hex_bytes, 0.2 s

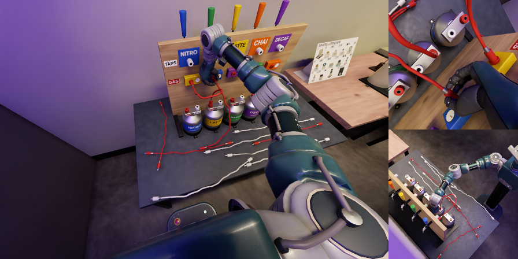R 108 430 601, 56 75 35, -74 65 -20, 12, tips 16 34 124, 25 60 125, 6 61 125, -10 43 56, -22 42 51. Base. Head -16 56. Camera 719, 0 83 56, 100 0 0

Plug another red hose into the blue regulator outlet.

7B47EB8057EF8227E5FEC80E8817A67EE7BC7DE7FE7C17DB800800800800800800800800800800800
